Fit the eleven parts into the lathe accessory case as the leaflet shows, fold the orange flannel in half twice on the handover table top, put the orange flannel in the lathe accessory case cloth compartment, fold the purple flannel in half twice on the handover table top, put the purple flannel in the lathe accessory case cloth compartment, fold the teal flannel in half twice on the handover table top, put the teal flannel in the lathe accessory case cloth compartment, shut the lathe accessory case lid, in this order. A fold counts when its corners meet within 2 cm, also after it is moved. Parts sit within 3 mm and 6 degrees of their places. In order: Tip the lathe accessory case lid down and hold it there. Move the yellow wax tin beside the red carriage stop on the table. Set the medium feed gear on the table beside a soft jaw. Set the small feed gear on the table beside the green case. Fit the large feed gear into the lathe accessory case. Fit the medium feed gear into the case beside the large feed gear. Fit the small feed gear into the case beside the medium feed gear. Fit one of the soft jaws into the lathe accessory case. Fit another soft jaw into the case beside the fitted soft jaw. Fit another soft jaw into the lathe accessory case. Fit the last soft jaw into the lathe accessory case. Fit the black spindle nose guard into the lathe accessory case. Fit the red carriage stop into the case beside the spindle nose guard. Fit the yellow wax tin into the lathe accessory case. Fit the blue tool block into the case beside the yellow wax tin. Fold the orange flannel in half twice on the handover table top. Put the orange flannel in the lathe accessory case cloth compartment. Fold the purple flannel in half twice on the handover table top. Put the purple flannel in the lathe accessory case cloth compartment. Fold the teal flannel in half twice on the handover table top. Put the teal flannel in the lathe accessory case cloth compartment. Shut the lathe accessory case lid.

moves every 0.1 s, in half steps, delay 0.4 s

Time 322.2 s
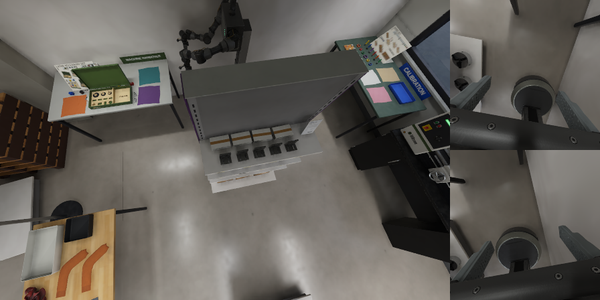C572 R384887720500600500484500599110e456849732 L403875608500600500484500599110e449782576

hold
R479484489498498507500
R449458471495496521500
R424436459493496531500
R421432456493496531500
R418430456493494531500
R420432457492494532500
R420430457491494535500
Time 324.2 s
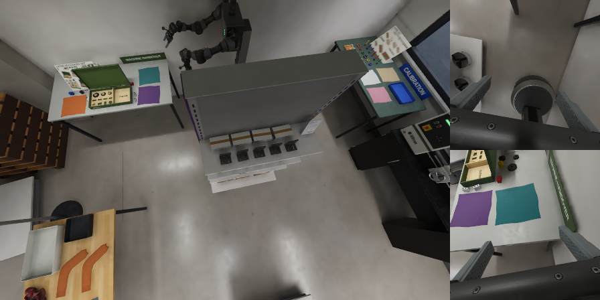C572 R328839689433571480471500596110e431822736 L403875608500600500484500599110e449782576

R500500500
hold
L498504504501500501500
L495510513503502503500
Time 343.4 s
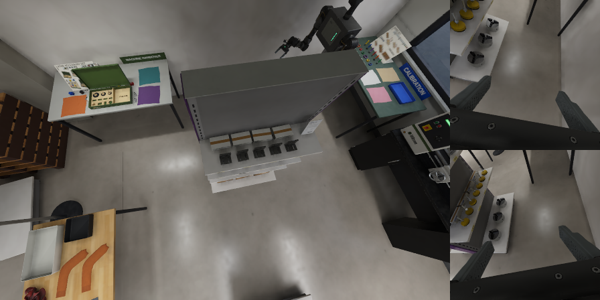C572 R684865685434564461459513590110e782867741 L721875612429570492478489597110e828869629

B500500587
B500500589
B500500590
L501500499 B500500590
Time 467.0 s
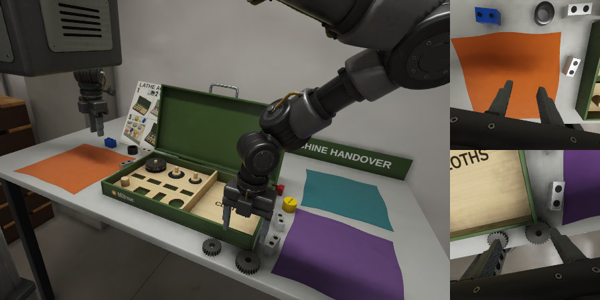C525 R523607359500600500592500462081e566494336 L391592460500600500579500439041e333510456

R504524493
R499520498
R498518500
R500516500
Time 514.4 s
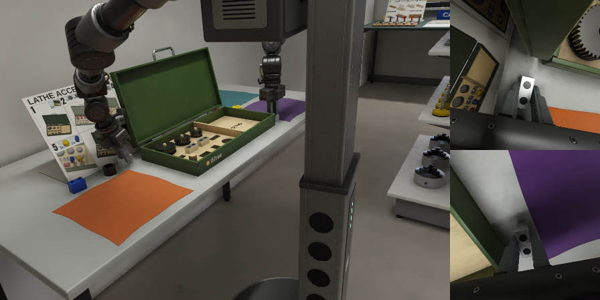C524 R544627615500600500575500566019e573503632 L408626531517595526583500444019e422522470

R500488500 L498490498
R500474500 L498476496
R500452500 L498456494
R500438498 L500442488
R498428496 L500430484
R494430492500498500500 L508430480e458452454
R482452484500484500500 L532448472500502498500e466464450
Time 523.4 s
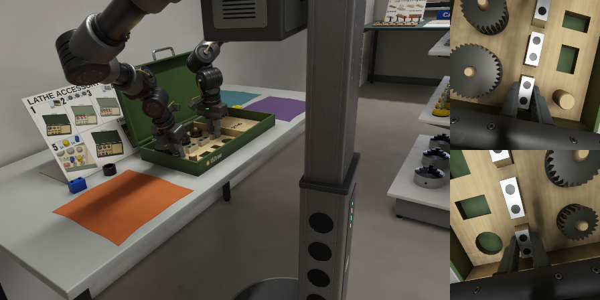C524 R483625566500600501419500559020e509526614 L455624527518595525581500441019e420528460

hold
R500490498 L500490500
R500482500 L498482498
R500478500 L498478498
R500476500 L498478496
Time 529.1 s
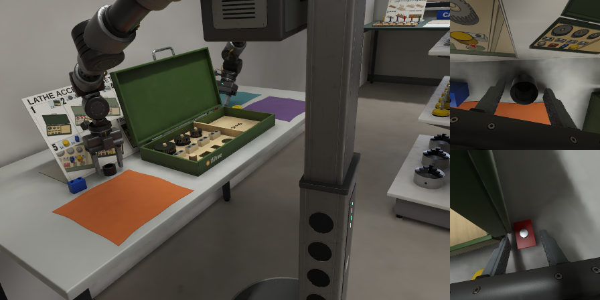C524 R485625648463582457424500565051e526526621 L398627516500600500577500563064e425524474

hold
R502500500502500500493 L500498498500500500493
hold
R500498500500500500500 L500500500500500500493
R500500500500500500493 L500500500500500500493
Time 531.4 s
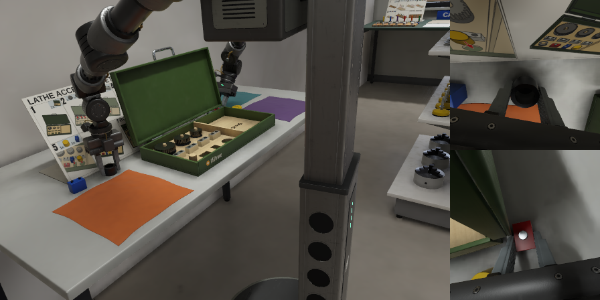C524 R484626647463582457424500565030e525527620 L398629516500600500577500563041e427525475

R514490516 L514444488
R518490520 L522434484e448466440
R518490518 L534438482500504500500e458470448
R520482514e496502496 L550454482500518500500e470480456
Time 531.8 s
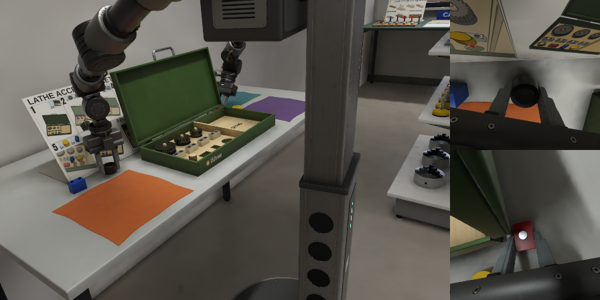C524 R484625647463582457424500565030e526527620 L398627516500600499577500563041e424524473

R520474508 L566474482500530498500e482492466
R520464500 L574490480500536498500e490500474
R522456496e528450538 L578492480500538500500
R524450490498500500500 L578494480500538500500
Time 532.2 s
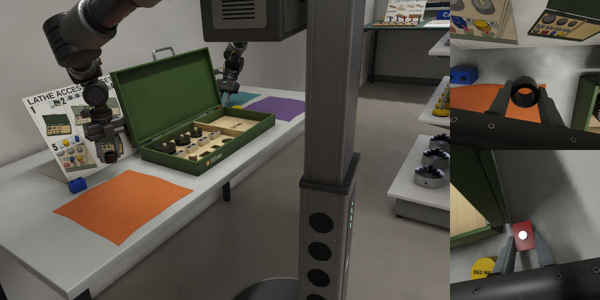C524 R487623651463582457424500565030e526528619 L402615513500600500578500563041e415518461

R528454484 L578494482500538500500
R538460474 L576494482500536498500
R548466466 L576494486500536498500e502496512
R556468460 L574496494500534500500e504486530
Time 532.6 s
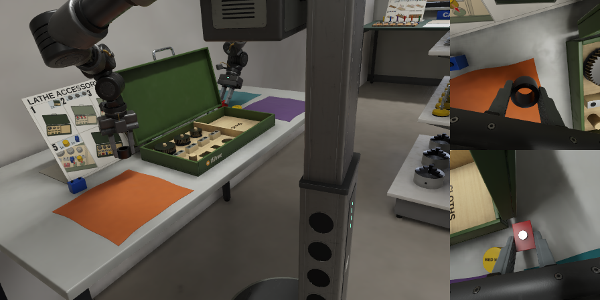C524 R492618652462582457424499565030e528522624 L417612510500600500590500543041e412517455

R558468456 L576496502500532500500e512490540
R558472452 L576500510498530500500e522504546
R554474446 L576502520498528498500e528510552
R544482438500498500500 L576504526500528498500e532498566
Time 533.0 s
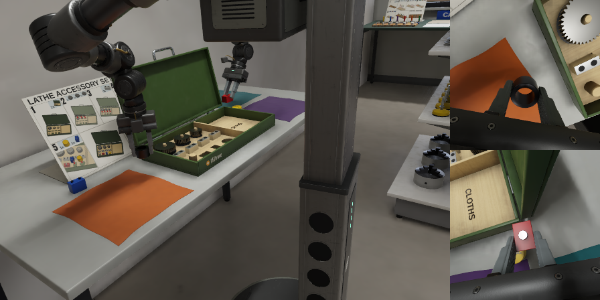C524 R499610647463582457424500565030e547515630 L432611507500600500598500518041e412518454

R534486432 L576502528500528500500e534492568
R520494420498496500500 L574502528500528500500e540498566
R510500414498496500500 L570504526500526500500e542508556
R502504410500494502500 L550508520500516500500e532510538
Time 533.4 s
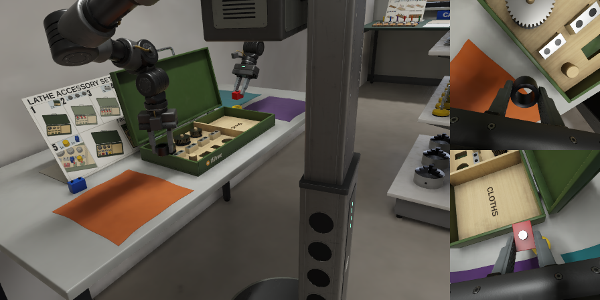C524 R509605640463582457424500565030e570508631 L446611508500600500600500498041e416518464

R500506408500494502500 L528510512500508500500
R500506404500494500500 L510512508
R500504406498496500500 L504512504
R500504408498494500500 L504514504
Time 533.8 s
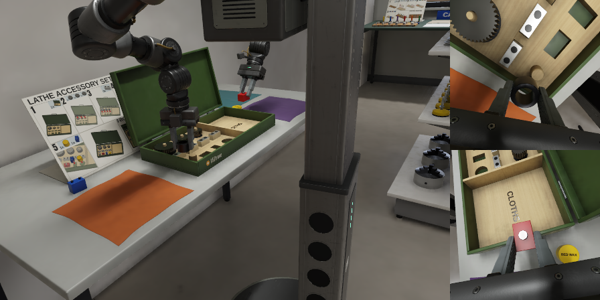C524 R515604623464582456423500564030e580502630 L463612515500600499597500476041e423518477

R500506412 L504514504
R502504442500496500500
R502500476 L500502500
hold
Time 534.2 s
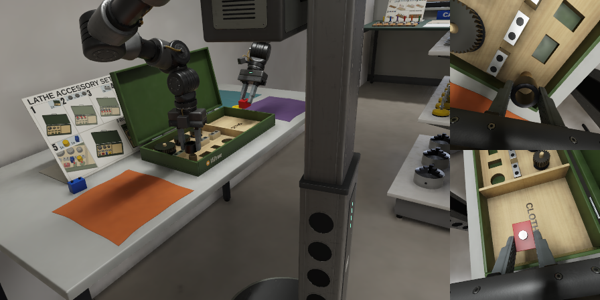C524 R515605604466582455420500561030e583502629 L467614517500600499596500473041e427520480

R500498500
hold
hold
L500500498502500500500
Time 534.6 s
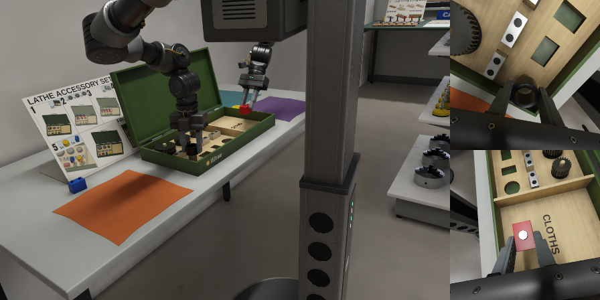C524 R515606591467582454419500558030e583505628 L467616518500600499596500473041e428521480

L500504498
L500506498
L500506500
L500506500
L500508500
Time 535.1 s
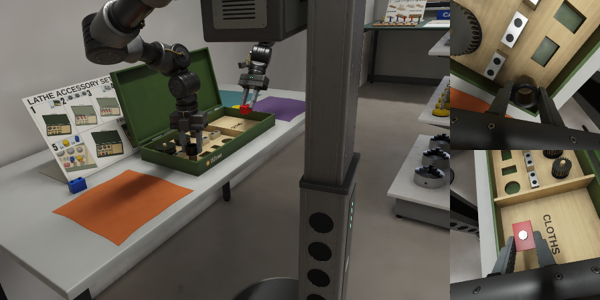C524 R515606592467582454419500558030e583505628 L467617517500600500596500473041e428521480

L500508498
hold
hold
L500498500
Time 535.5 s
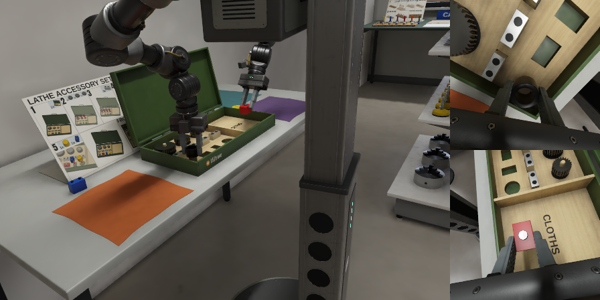C524 R515606592467582454419500558030e583505628 L467618517500600500596500473041e428522479

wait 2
L500502500
L500506500
L500510500
L500510500
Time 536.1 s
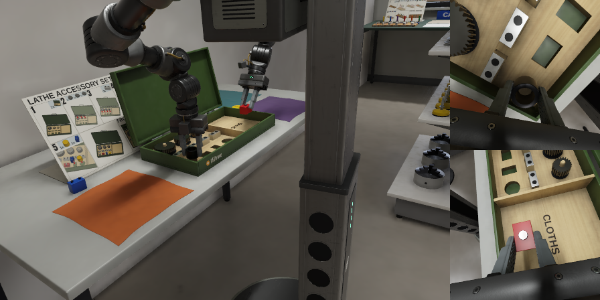C524 R515606592467582454419500558030e583505628 L467619517500600500596500473041e428523479

L500510500
L500508500
L500508500
L500510500
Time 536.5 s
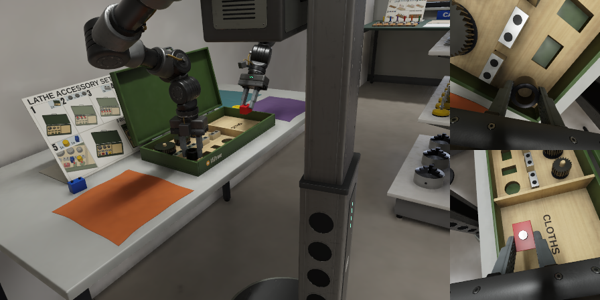C524 R515606592467582454419500558030e583505628 L467621517500600500596500473041e429524479

L500510500
L500510500
hold
hold
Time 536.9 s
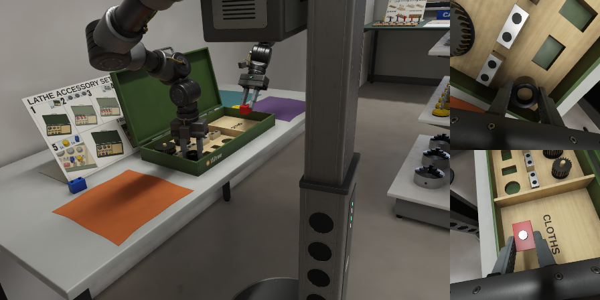C524 R515606591467582454419500558030e583505628 L467623517500600500596500473041e429525479

L500504500500500500510
hold
hold
hold
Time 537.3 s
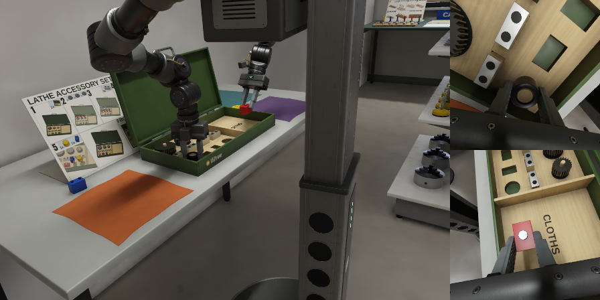C524 R515606591467582454419500558030e583505628 L467624517500600500596500473041e430526478

hold
hold
hold
L500484498
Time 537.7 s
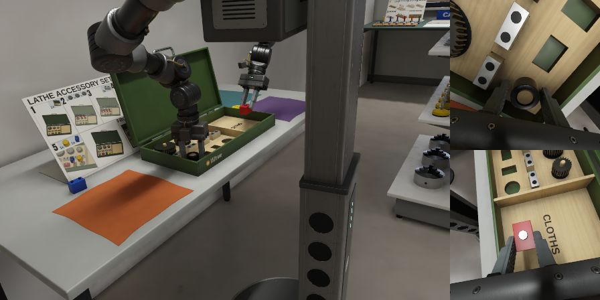C524 R515607592467582454419500558030e583505628 L467625518500600500596500473051e430526479

L500468498
L500460500
L498462498500500500504e486472504
L484458494
R496498494 L468456486500500500512
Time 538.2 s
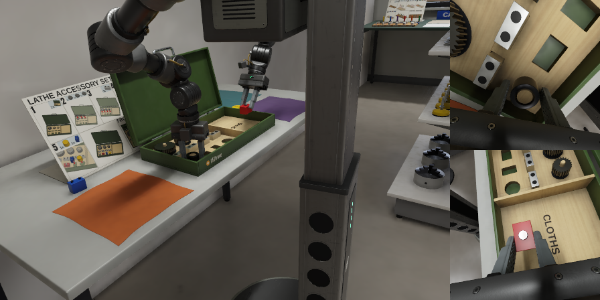C524 R515606592467582454419500558030e583505628 L467624517500600500596500473051e430526479

R478500462 L444454476
R456500430 L424456466500498500503
R442500408 L414468464500486500500
R440500406 L414486466500472498503
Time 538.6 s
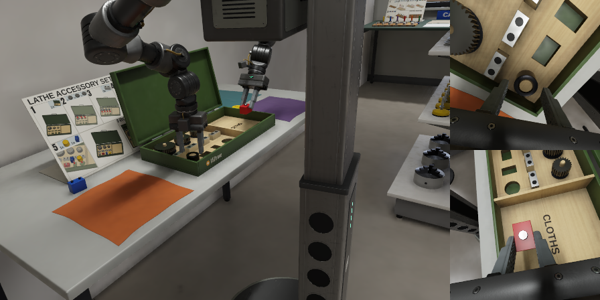C524 R515606592467582454419500558030e583505628 L466615517500600500596500473055e427520479

R442502406 L416498470500464498500
R446502410 L418504472500462500500
R444502410 L418506472500462502500e474490450
R444500410 L418508472500462500505
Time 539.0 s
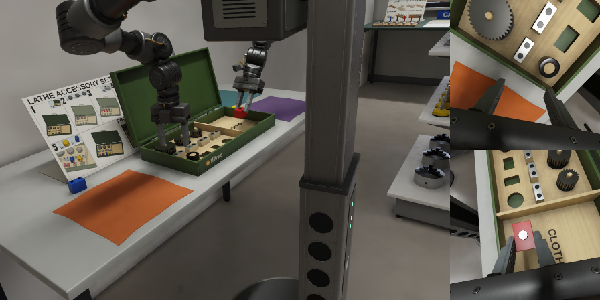C524 R508607580467582454419500558030e580513626 L453607511499600500597501476067e417513470

R442500408 L416508472500462500500
R444502412 L416506472500462500500
R450506420 L416506472500462500500
R458510432 L416506472500462500505
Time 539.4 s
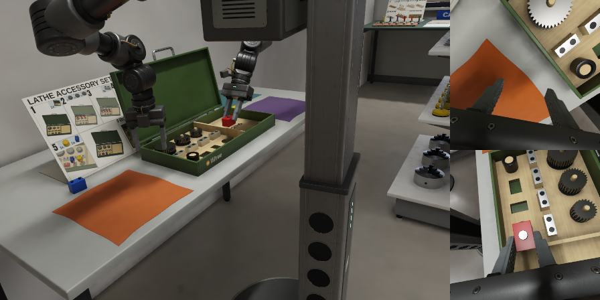C524 R497608561467582454419500558030e570527622 L436607505500600500600500502070e410511457

R468518450 L418506472500462502500
R476526462 L418506472500462502500
R478528470 L420506474500462500500
R482528472 L418508472500462500505e496496488
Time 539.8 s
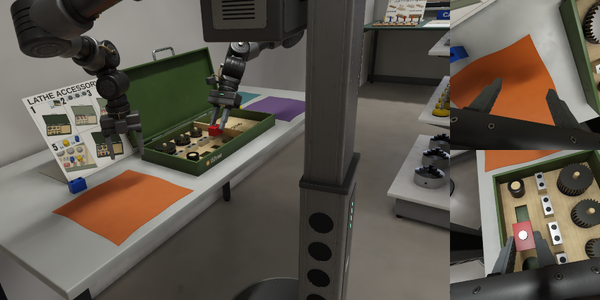C524 R485609543467582454419500558030e558541613 L418609500500600500596500529075e407510448

R486524480 L418508472500462500500
R494520488 L424508476500464502500
R498516496 L438516488500474502500
R500514500 L456522500500486500500
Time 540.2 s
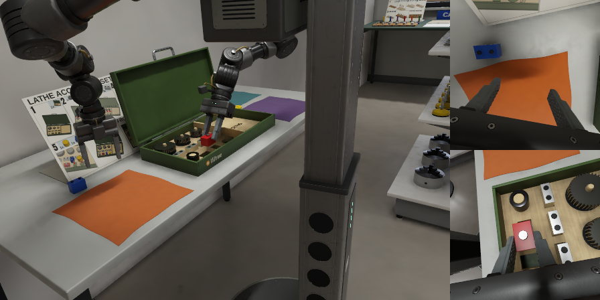C524 R480614535467582454419500558030e551549607 L401610494500600500584500554080e405510442

R500508502 L470528510500494500500
L476528512
L486520510
hold
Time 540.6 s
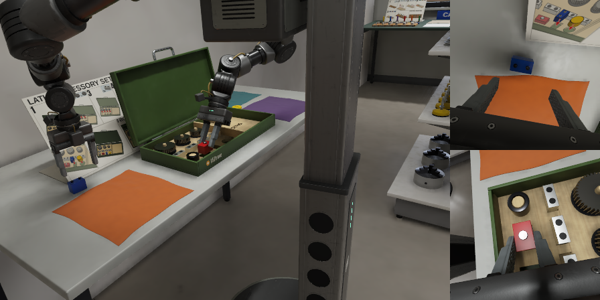C524 R477619531467582454419500558030e550552603 L386612489500600500569500573085e405510442

R502498498
hold
hold
hold
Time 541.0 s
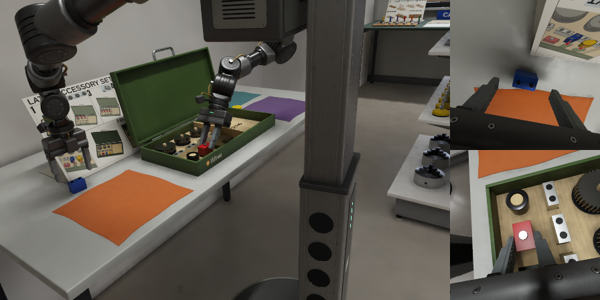C524 R477620532467582454419500558030e550552602 L381618491500600500567500574085e408514449

R498498500
hold
R498502498500500502500
R500504500
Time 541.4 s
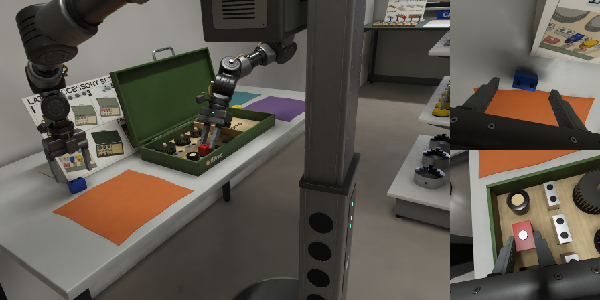C524 R478620531467582454419500558030e550552602 L381618491500600500567500574085e408514449

R502506500
R502504500
R500506500
R500506500
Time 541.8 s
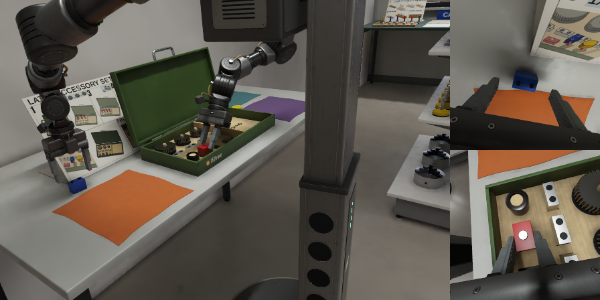C524 R477620531466582454419500558030e550552602 L381618491500600500567500574085e408514449

hold
hold
hold
R500500500
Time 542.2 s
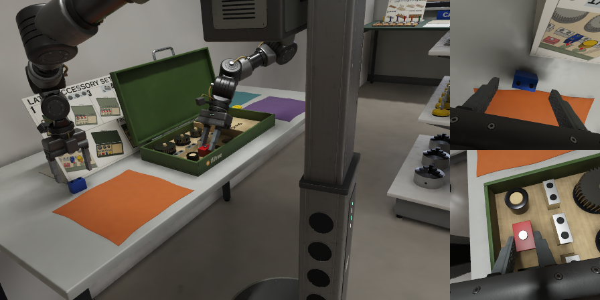C524 R477622532466582454419499558030e550553602 L381618491500600500567500574085e408514449

R500504500
R500506500
R500504500
R500504500
R500504500
hold
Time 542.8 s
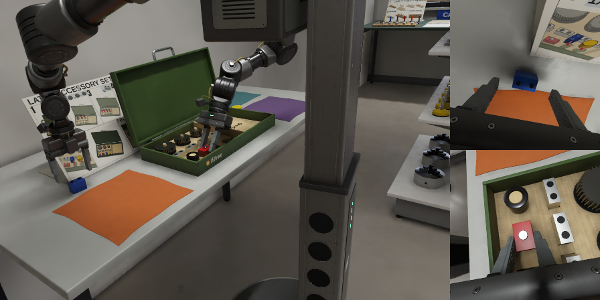C524 R477623532466582454419499558030e550553601 L381618491500600500567500574085e408514449

R502502500
hold
hold
R502500500
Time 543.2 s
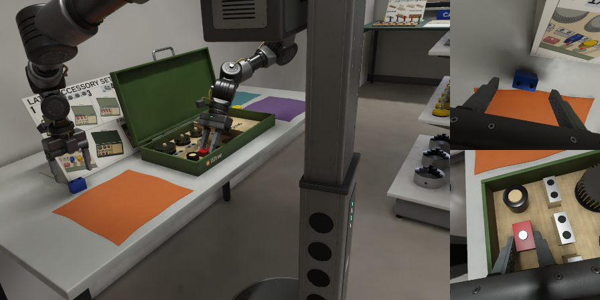C524 R477624531466582454419500558030e550553601 L381618491500600500567500574085e408514449

hold
hold
R500500500500500500514
hold
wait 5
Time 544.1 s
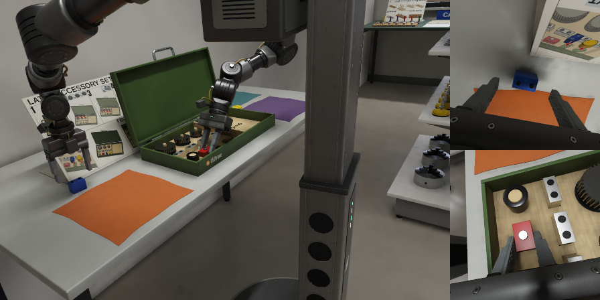C524 R477624531466582454419499558031e550553601 L381618491500600500567500574085e408514449

hold
R502484502 L500508500
R504470504e496484518 L500516500
R504462506 L502520500
R504462508500500500503 L500520502
R512460518 L500520500
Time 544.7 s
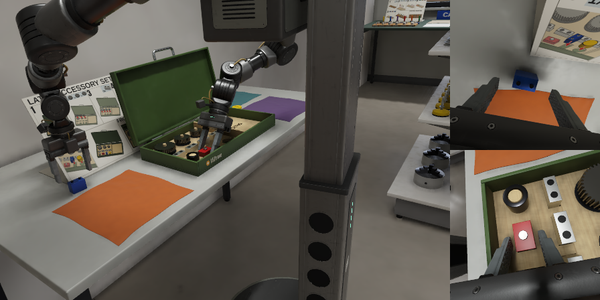C524 R477624531466582454419499558044e550553601 L381618491500600500567500574085e408514449

R522456530500500500510 L500518500
R536454550 L500516500
R546454570500500498505 L500516502
R548466586504502494500 L500514500
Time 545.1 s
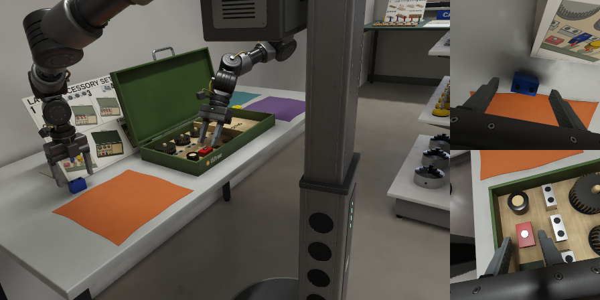C524 R478616533466582454419499558044e550550604 L381622491500600500567500574085e410516451

R542478596510504490504 L500512500
R538490600514504488500
R534496602516506486504
R532500606518506484500
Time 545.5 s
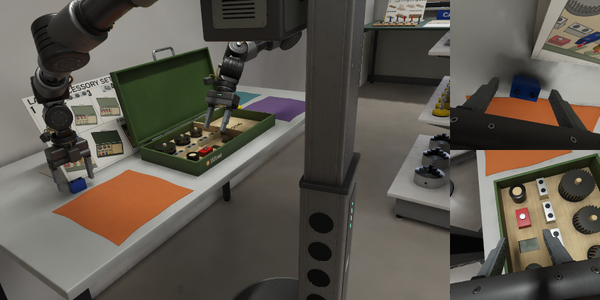C524 R486607544467583455419500559059e556541613 L381625491500600500567500574085e412519454

R534500608518506484504
R534500608518506484500
R536500608518506484504
R534500608518506484500
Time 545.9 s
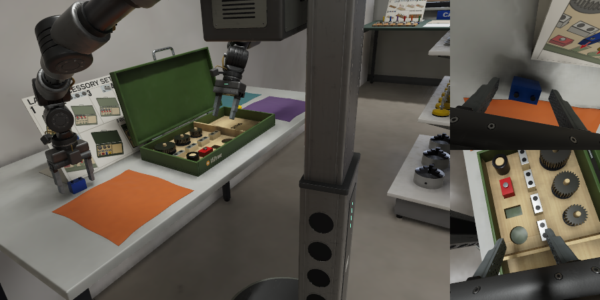C524 R493605565473589464422501562067e563529622 L381627491500600500567500574085e413520455

R534498608518506484504
R534498606518506484500
R536498608520508484504
R534498606518508484500
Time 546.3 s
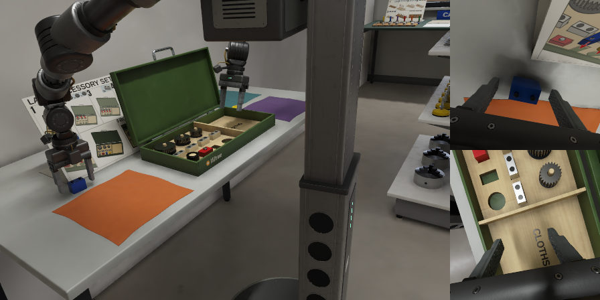C524 R500605588482596477424501565075e566519627 L381626491500600500567500574085e413520455

R530500606518506484500
R522506606516504486500
R510514604512504490500
R496524602
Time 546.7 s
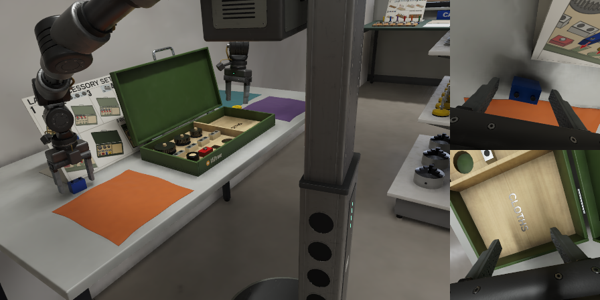C524 R507605610491599490428501569083e567512630 L381626491500600500567500574085e413520455

R486532596502500498503
R484536578
R484536556502500500500
R488534530
